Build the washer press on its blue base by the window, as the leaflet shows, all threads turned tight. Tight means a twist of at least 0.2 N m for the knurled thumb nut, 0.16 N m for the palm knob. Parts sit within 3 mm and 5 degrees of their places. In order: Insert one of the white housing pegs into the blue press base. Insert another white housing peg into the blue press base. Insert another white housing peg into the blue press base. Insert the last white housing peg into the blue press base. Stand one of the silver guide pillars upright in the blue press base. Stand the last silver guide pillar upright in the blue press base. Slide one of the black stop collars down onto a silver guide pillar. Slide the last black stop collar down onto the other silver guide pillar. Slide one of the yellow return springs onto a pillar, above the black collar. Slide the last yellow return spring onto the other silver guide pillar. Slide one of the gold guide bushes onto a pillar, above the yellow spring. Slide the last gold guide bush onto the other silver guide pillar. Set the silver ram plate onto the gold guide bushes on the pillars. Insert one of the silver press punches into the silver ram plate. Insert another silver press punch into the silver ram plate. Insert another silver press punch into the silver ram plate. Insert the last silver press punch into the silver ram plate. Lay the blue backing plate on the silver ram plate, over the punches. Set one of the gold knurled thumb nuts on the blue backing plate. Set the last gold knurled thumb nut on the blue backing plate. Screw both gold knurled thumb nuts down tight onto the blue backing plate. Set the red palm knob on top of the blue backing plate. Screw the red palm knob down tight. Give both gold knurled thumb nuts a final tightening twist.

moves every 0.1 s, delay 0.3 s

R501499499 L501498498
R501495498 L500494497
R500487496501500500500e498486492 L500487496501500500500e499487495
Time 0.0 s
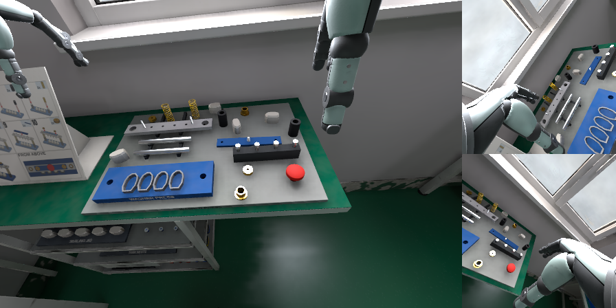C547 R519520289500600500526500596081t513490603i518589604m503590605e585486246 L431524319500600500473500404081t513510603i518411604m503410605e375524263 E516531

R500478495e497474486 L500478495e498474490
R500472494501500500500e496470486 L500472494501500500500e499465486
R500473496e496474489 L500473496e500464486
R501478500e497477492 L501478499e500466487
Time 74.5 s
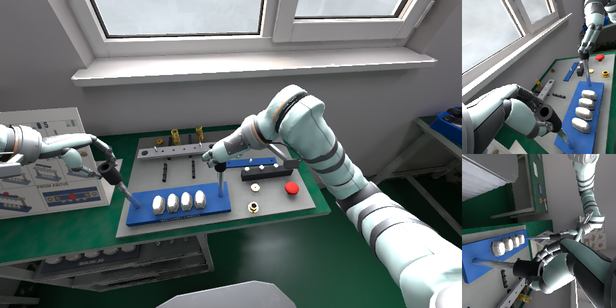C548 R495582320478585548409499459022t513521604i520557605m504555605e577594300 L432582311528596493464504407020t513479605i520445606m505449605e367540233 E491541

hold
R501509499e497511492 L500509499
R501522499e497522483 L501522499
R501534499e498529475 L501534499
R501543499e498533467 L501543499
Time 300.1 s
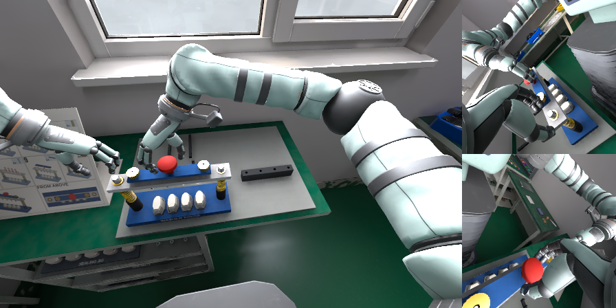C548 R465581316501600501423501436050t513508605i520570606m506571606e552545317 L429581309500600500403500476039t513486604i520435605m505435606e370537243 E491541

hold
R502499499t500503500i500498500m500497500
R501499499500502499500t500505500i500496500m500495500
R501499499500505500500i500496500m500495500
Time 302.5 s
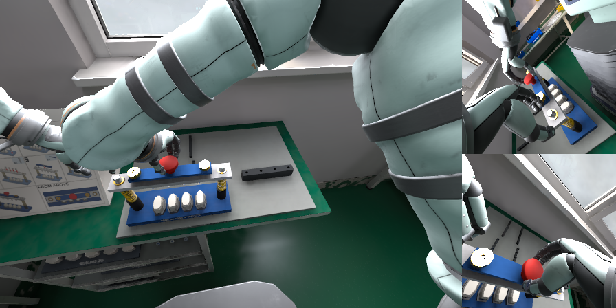C548 R466582316500600499535501594037t513514605i520563605m506563605e524503295 L430581310500600500403500476039t513486604i520435605m505435606e370537244 E491541

Rt500508499
hold
Rt500506499i500498499m500497499
R502499499500498500500t500502500i500499500m500499500
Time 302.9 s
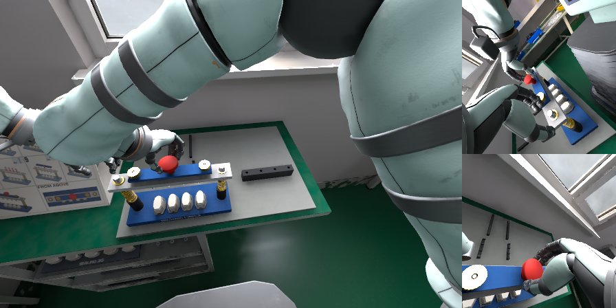C548 R466581316500600499552501585037t513514605i520563605m506563605e519502291 L430581310500600500403500476039t513486604i520435605m505435606e370537244 E491541

R502498499500496500500t500499500i500501500m500501500
R502498499501493500500t500499500i500501500
R502499499501488500500t499498500i500502500m500502500
R502499499500472500500t499498500i500503500m500503500
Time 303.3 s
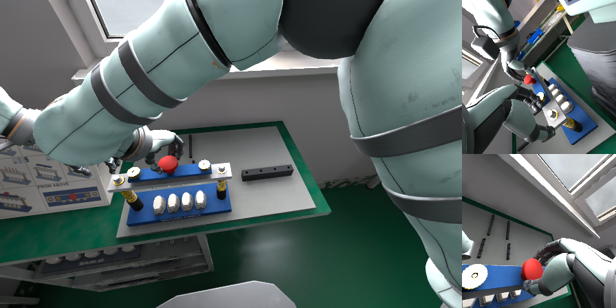C548 R466581316500600499551500586037t513513605i521563605m506563605e520502292 L430581310500600500403500476039t513486604i520435605m505435606e370537244 E491541

R501499499499456500500t499495500i500506500m500506500
R502499499500448501500t500496500e549522536
R502498499500446501500i499503500
R502498499500446501500
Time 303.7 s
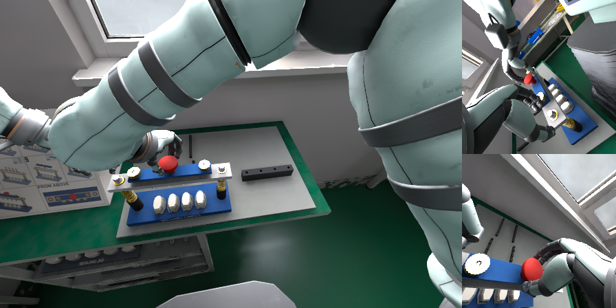C548 R466581316501600500529500596042t513511605i521566605m506566606e525502296 L430581310500600500403500476039t513486604i520435605m505435606e371537244 E491541

R501499499500446501500
R501499499500446500500
R501499499500447500500
R501499500499447501500
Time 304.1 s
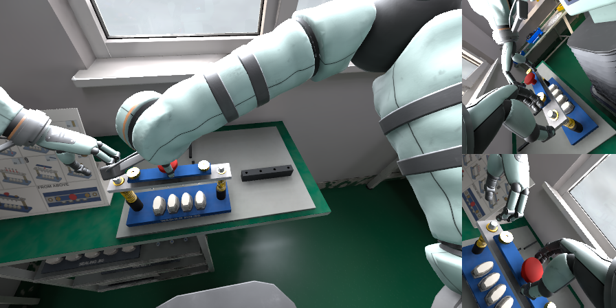C548 R465582315500600500450500587050t513508605i520570605m506570605e547514310 L429582310500600500403500476039t513486604i520435605m505435606e370537244 E491541

R501499500499446501500
R501498501499446501500t500501500
R501498500499447501500
R501499499499446501500
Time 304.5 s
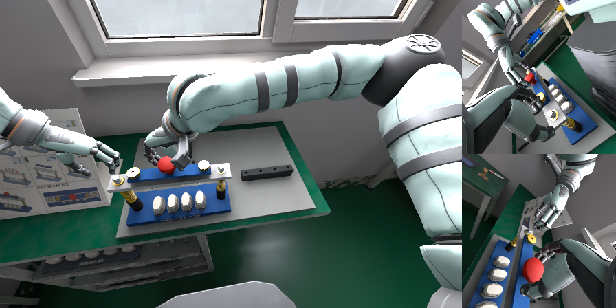C548 R466582315501600500403501523050t513507605i520570605m506570605e561530315 L429582310500600500403500476039t513486604i520435605m505435606e370537244 E491541

R500499498500449501500
R500498498500469501500
R501498499500490500500
hold
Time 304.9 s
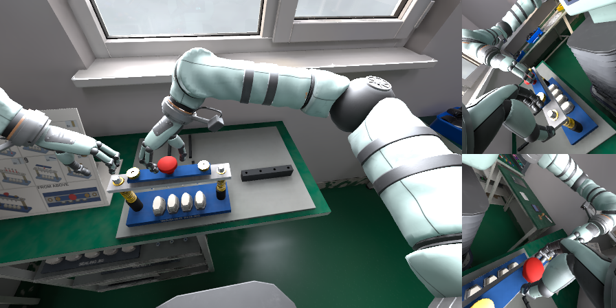C548 R466581315500600499417500444050t513508605i520570605m506570605e555544317 L429582309500600500403500476039t513486604i520435605m505435606e370537243 E491541

hold
Rt500502500i500497500m500497500
R501499499501502499500t500504500i500495500m500495500
R500499499501505500500t500504500m500495500
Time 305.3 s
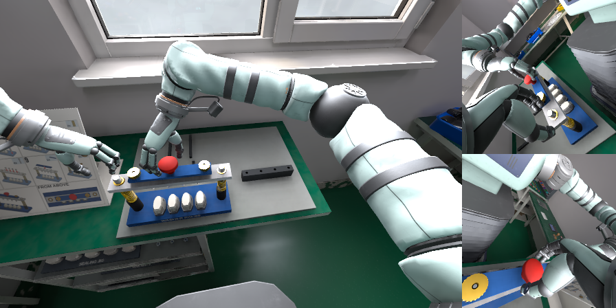C548 R466581315499600499436499423049t513508605i520570605m506570605e549546317 L430582309500600500403500476039t513486604i520435605m505435606e370537244 E491541

R501499499500507500500t500504500i500495500m500495500
R502499499500511500500t500504500m499500500
R502498499500519500500t500500499i500499500m500499500
R502499499500534500500t500504499i500498500m500497499
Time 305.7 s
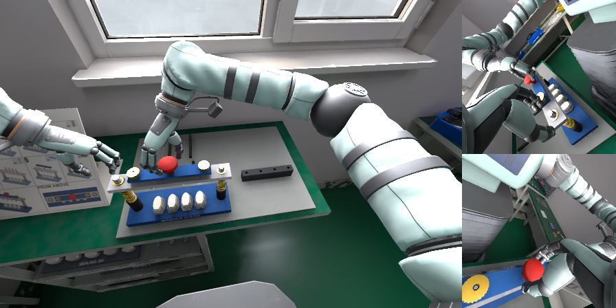C548 R466581315500600500433500426043t513511605i520566605m506567606e549546317 L429582310500600500403500476039t513486604i520435605m505435606e370537244 E491541

R502499500501547500500t501509498i500496499m500494498
R501498499501553500500t501513498i499494499m499492498
R501498499500554501500
R501499498500554501500t501512498i499494499m500491498
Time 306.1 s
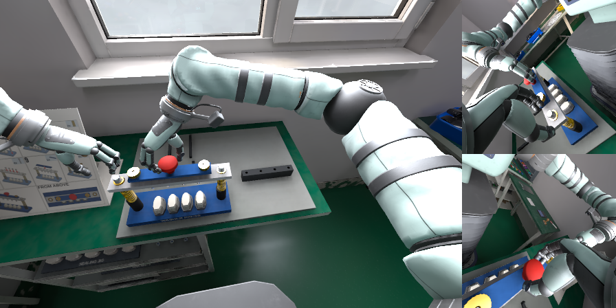C548 R466582315500600500413500451039t513514604i520564605m506566606e556544317 L429582310500600500403500476039t513486604i520435605m505435606e370537244 E491541

R501499498500554501500m500490498
R501498500501554500500
R502498500501555500500
R502498500501555500500
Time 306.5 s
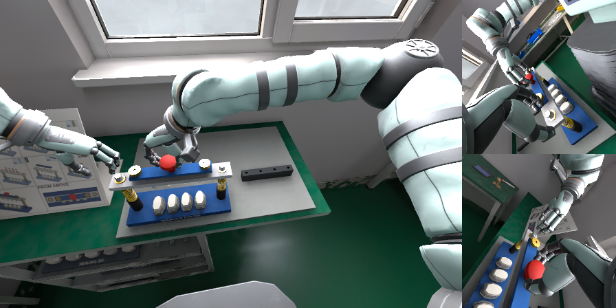C548 R465582315500600500405500530035t513516604i520563605m505566605e561527315 L429582310500600500403500476039t513486604i520435605m505435606e370537244 E491541

R501499500501554500500
R501499499501554500500
R502498499501551500500
R502498499501531500500t500511498i500496499m500492498
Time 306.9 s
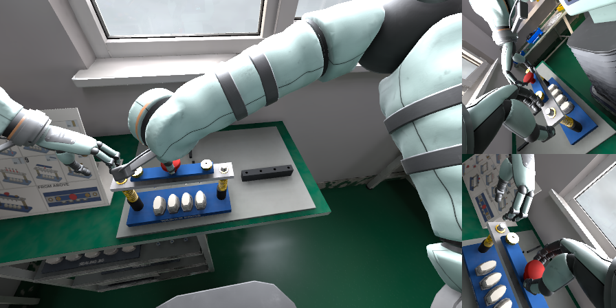C548 R466582315500600500458500591035t513516604i520562605m506565605e545511308 L429582310500600500403500476039t513486604i520435605m505435606e370537244 E491541

R502498499501510500500t500510499
R503498500500502500500i500497500
Rt499509499m499494499
Rt500510499
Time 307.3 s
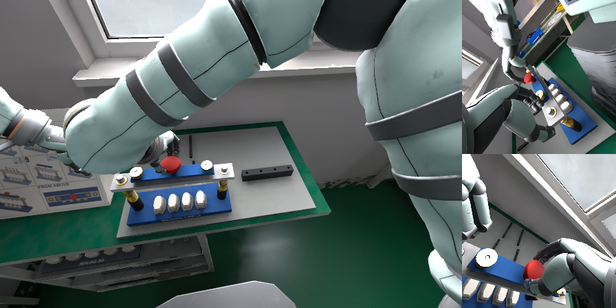C548 R466582316500600501524499597035t513515604i520562605m506564605e527502296 L430582310500600500403500476039t513486604i520435605m505435606e371537244 E491541

R500499498t499509499i499498500
Rt500506499i500499500m500496499
R502499499500498500500t500502500i500499500m500498500
R502499500500496500500t500499500i501500500m500501500
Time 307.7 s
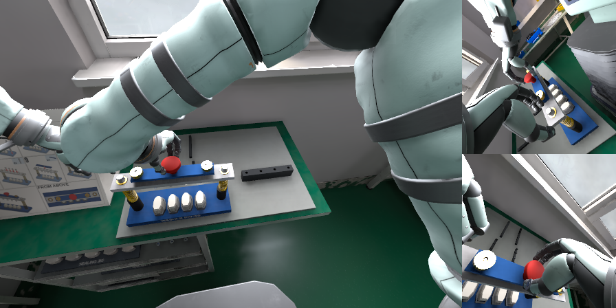C548 R466582316500600500526500596036t513515604i520561605m505564605e525502295 L430582310500600500403500476039t513486604i520435605m505435606e370537244 E491541

R502499499500493500500t500499500i500501500
R502499499500488500500t499498500i500502500m500502500
R502499499500471500500t499498500i500503500m500503500
R502499499500453501500t499495500i500507500m500506500
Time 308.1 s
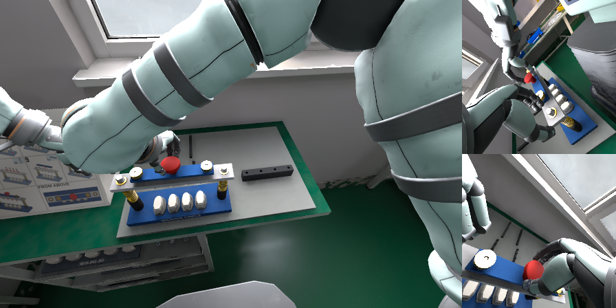C548 R466582316500600500523499597037t514513605i520562605m505565606e526502296 L430582310500600500403500476039t513486604i520435605m505435606e370537244 E491541

R502499499499445501500i499508500m500504500
R502498499499443500500t500497500i499505500
R502498500500443501500t500499500
R501499500500444501500i500499500
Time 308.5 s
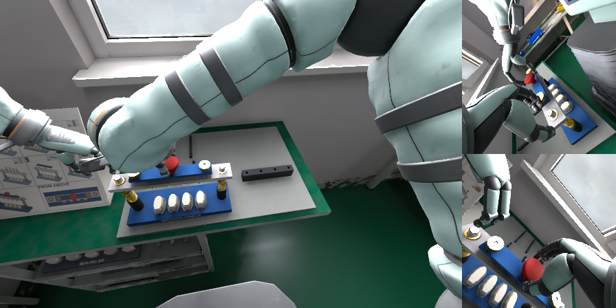C548 R466582316500600500480500598044t513511605i521566606m505568606e538507304 L430582310500600500403500476039t513486604i520435605m505435606e371537244 E491541

R501499499500444501500
R501498499499444501500
R501498500499443501500
R500499500499443501500
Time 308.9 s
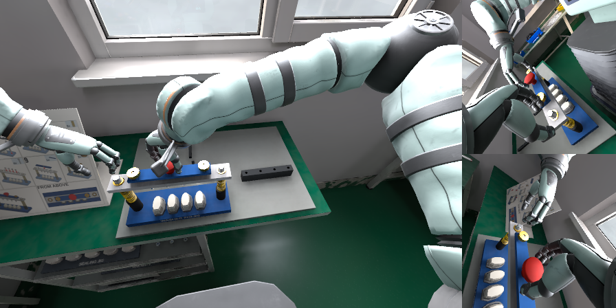C548 R465582315501600500412501548051t513508605i520571606m505570606e558523314 L429582310500600500403500476039t513486604i520435605m505435606e370537244 E491541

R500499500499443501500
R500498499500447501500
R500498498500467501500
hold
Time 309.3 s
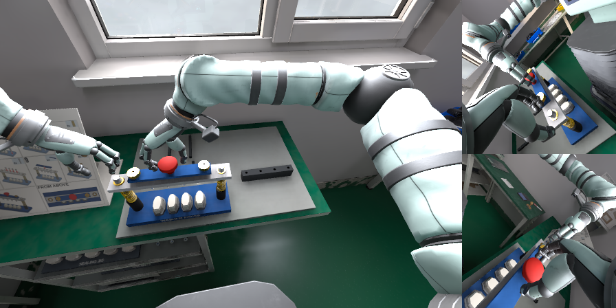C548 R466582316501600500406500465050t513508605i520570606m505570606e558540317 L429582310500600500403500476039t513486604i520435605m505435606e370537244 E491541

hold
R503498499501500500500
R502499499t500502500i500498500m500497500
R501499499500501500500t500504500i500495500m500495500
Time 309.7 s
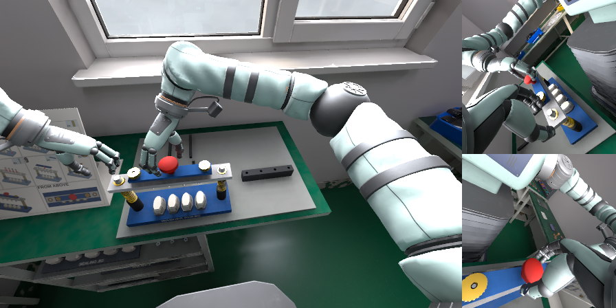C548 R466582315499600499436499423050t513508605i520570606m505570606e549545317 L429582309500600500403500476039t513486604i520435605m505435606e370537243 E491541

R500499499500502500500t500504500m500495500
R501499499500504500500t500504500i500495500m500495500
R502498499500507500500t500504500i500496500
R502498499500512500500t500504500m500499500
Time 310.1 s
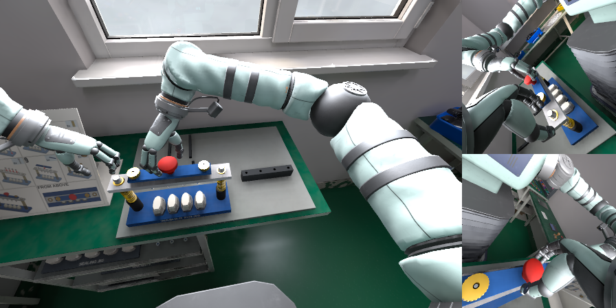C548 R466582315499600499435499424047t513509605i520568606m505568606e548545317 L429582310500600500403500476039t513486604i520435605m505435606e370537244 E491541

R502499499500519500500t500502499m500498499
R502499499500533500500t500506499i500497499m500495498
R502499500501547500500t501511498i499494499m500493498
R502499500501553500500t502512498i499493499m500492498
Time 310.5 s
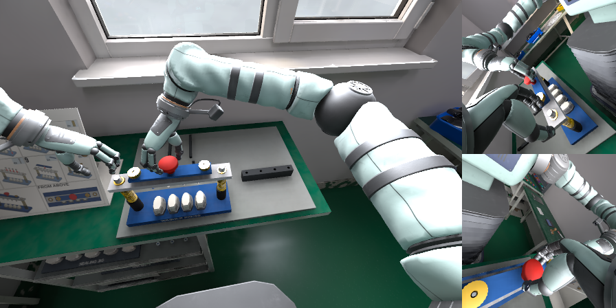C548 R466582315500600499427499432039t513513605i520564606m505565606e551545317 L429582310500600500403500476039t513486604i520435605m505435606e370537244 E491541

R501499499500554500500t502513498i499493499m499491498
R501499498500554501500
R502498498500554501500
R502498500500555500500m500492499
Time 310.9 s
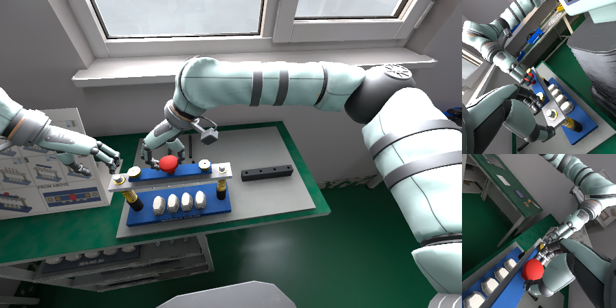C548 R466582316500600500401500489036t512515604i520563605m506564605e561535316 L429582310500600500403500476039t513486604i520435605m505435606e370537244 E491541

R501499500501555500500t501511499
R501499499501555500500t501510499m500493499e449463476
R502498499501555499500i499494499m500494498
R502498500501555499500t500508499i499495500m500495499
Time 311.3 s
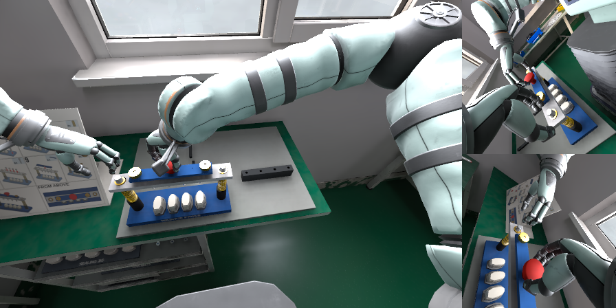C548 R466582315500600499425501566036t513515604i520563605m505564605e555517312 L429582310500600500403500476039t513486604i520435605m505435606e370537244 E491541

R502498500501551499500t500507499i499496499
R502498499501531499500m500496499
R502498499501510500500t500506499i499497499
Rt500507499
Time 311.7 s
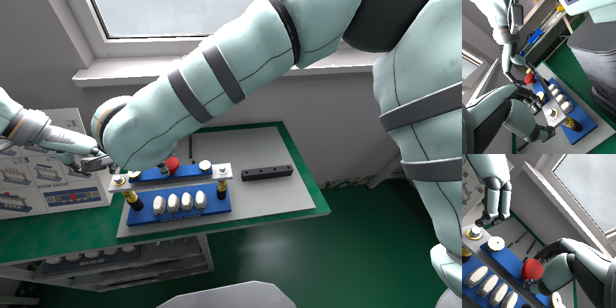C548 R466582316499600499499501600036t513514605i520563605m505563605e533503300 L430582310500600500403500476039t513486604i520435605m505435606e370537244 E491541

Rt500509499i500496500
Rt500512498i500495499m500495499
Rt500513498
Rt500509499i499496499m500496499
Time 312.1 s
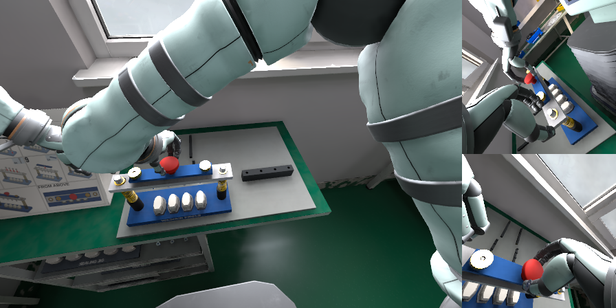C548 R466582316500600500526500596037t513513605i520562605m505563605e525501294 L430582310500600500403500476039t513486604i520435605m505435606e371537244 E491541

R502498499500498500500t500503500i500499500m500498500
R502498499500496500500t500499500i500501500m500501500
R502499499500494500500t500498500i500501500
R502499498500488500500t499498500i500502500m500502500
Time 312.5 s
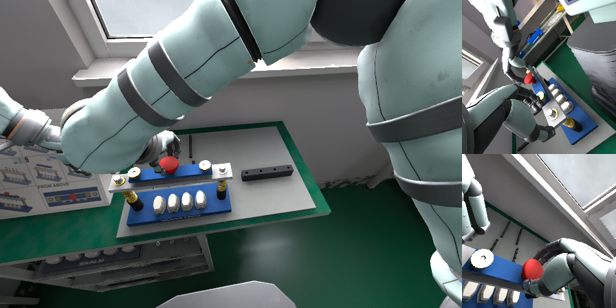C548 R466582316500600500526500597036t513514604i520562605m505563605e525501294 L430582310500600500403500476039t513486604i520435605m505435606e370537244 E491541

R502499498500471500500t499497500i500502500m500503500
R501499498500453500500t499495500i500507500m500506500
R502499498500445500500t500497500i499507500
R503499498499444501500t500498500i499504500
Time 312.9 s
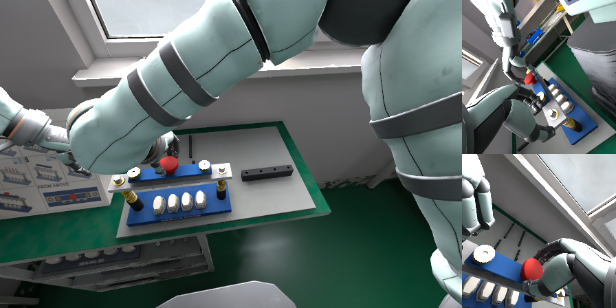C548 R466582315500600500515500599040t514512605i521564605m505565605e528501296 L430582310500600500403500476039t513486604i520435605m505435606e370537244 E491541

R502499498499444501500
R502499499500443501500i500499500
R501498499500444501500
R501498500499446501500
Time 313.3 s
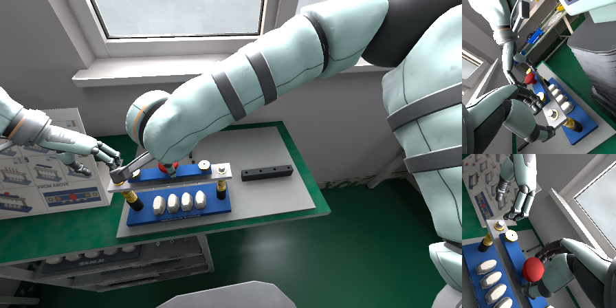C548 R466582315500600500441500581050t513508605i520571605m505570605e549512309 L429582310500600500403500476039t513486604i520435605m505435606e370537244 E491541

R501498500499446500500
R501499500499444500500
R501499499499443501500
R500499499499446501500
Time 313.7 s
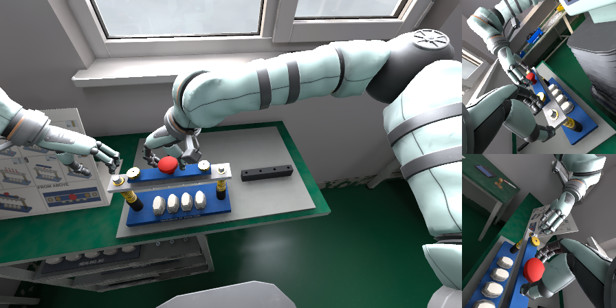C548 R466582315501600500400501509050t513508605i520571605m505571605e562528315 L429582310500600500403500476039t513486604i520435605m505435606e370537244 E491541

R500498498500465501500
R501498498500487501500
hold
R502499499501500500500
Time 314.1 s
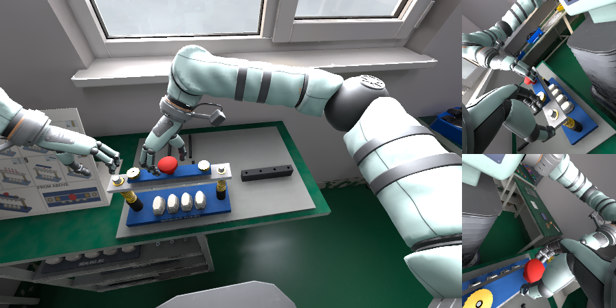C548 R466582315500600499427499432050t513508605i520571605m505571605e552543317 L429582309500600500403500476039t513486604i520435605m505435606e370537243 E491541

hold
Rt500502500i500498500m500498500
R501498499500501499500t500505500i500495500m500495500
R501498499500502500500i500495500m500495500
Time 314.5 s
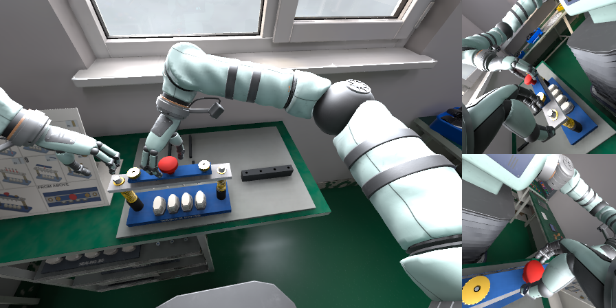C548 R466582315499600499436499423050t513508605i520571605m505571605e549544317 L429581309500600500403500476039t513486604i520435605m505435606e370537244 E491541

R502498499500504500500t499504500i500495500m500495500
R502499499500507500500t499504500i500496500m500496500
R501499499500511500500t500504500m500499500
R500499499500517500500i500499500m500498499
